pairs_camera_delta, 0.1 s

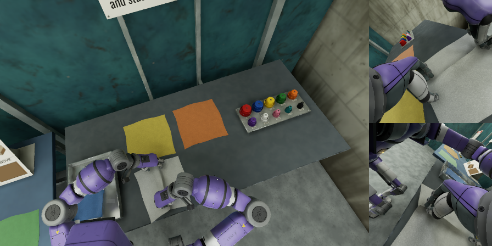R -81 367 900, 8 47 88, -95 30 -8, 0, tips 16 42 122, 24 53 125, 6 51 124, -10 43 56. L -152 225 986, 8 46 88, -95 30 -7, 46, tips 15 -16 124, 24 -77 125, 6 -77 126, -10 -40 66. Base. Camera 989, -8 -46 -88

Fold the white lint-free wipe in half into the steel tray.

R: thumb thumb_x=+2 thumb_y=+16 thumb_z=-7 index index_x=-3 index_y=-11 index_z=-5 middle middle_x=-1 middle_y=-9 middle_z=-5 ring ring_x=+0 ring_y=+0 ring_z=+0 | L: position x=-1 y=+1 z=+3 grip=-1 thumb thumb_x=+0 thumb_y=+0 thumb_z=+0 index index_x=+0 index_y=+0 index_z=+0 middle middle_x=+0 middle_y=+0 middle_z=+0 ring ring_x=+0 ring_y=+0 ring_z=+0 | base forward=+0 left=+0 turn_left=+0.0
